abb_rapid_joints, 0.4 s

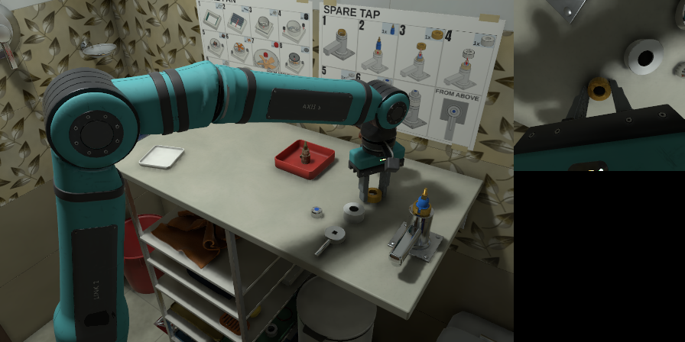R joints 44 9 99 0 72 -83, 547 -470 17, 0 0 -100, -63 78 0, 38. Camera -261 -525 629, 76 32 -56, 34 -94 -7
MoveAbsJ [44.0,8.9,99.1,-0.1,71.7,-82.8], vmax, fine, tool0;
g_MoveTo 38.4;

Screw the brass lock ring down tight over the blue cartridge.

MoveAbsJ [44.5,7.8,93.6,0.3,78.5,-94.0], vmax, fine, tool0;
g_MoveTo 0.0;
